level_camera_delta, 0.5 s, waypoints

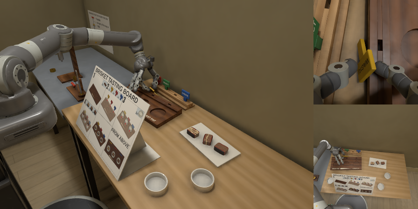R -41 593 1097, 32 84 -44, -75 -6 -66, 24, tips 0 -25 175, 30 125 157, 0 22 178, -30 125 157. Base. Camera 651, -1 54 84, 100 1 0

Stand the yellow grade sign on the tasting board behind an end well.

R506500504499500500486t500507500i500501500m500493500r500500500 B500500500
